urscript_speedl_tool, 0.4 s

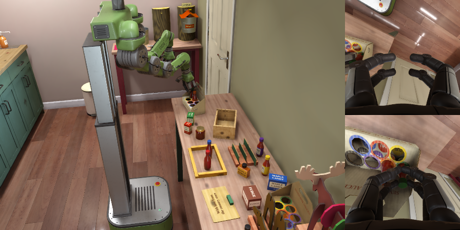R 89 945 1888, 19 98 11, -52 1 85, 0, tips 19 -8 145, 18 4 144, -18 16 146, -18 -16 146. L -58 848 2039, 0 100 0, -53 0 85, 26, tips 19 21 131, 18 -21 130, -18 -22 130, -18 22 131. Base. Camera 1879, -2 52 85, 100 4 0

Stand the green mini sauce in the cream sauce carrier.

speedl(in_tool([0.004, -0.006, 0.000, 0.00, 0.00, 0.00]), a=5) # right
rq_move(255) # right
set_thumb([0.000, -0.007, 0.002]) # right
set_index([0.000, 0.010, 0.004]) # right
set_middle([0.000, 0.010, 0.003]) # right
set_ring([0.000, -0.011, 0.004]) # right
speedl(in_tool([0.000, 0.000, 0.000, 0.00, 0.00, 0.00]), a=5) # left
rq_move(201) # left
set_thumb([0.000, 0.000, 0.000]) # left
set_index([0.000, 0.000, 0.000]) # left
set_middle([0.000, 0.000, 0.000]) # left
set_ring([0.000, 0.000, 0.000]) # left
set_base([0.000, 0.000, 0.000])
